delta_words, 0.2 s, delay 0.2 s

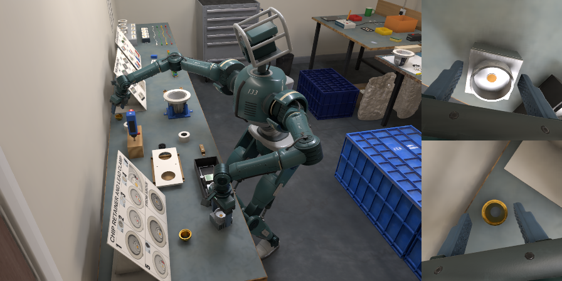R -535 898 1609, -36 91 23, 54 0 84, 61. L 38 935 841, 0 100 1, -54 0 84, 79. Base. Camera 971, 0 57 82, 100 0 0

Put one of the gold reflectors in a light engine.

R right 0 L right 0 close 26
